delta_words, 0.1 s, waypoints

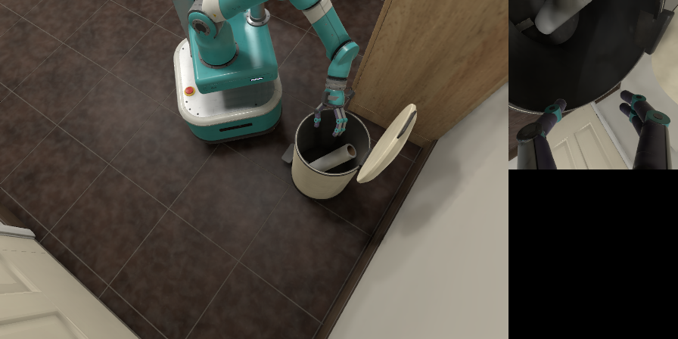R 163 836 433, -14 72 -68, 61 -48 -63, 72, tips 0 -44 122, 10 42 123, -10 42 123. Camera 1230, -8 94 34, 100 8 0

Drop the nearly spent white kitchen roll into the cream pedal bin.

R left 5 up 53 away 20 tipaway 0 open 1t500500500i500500500m500500500
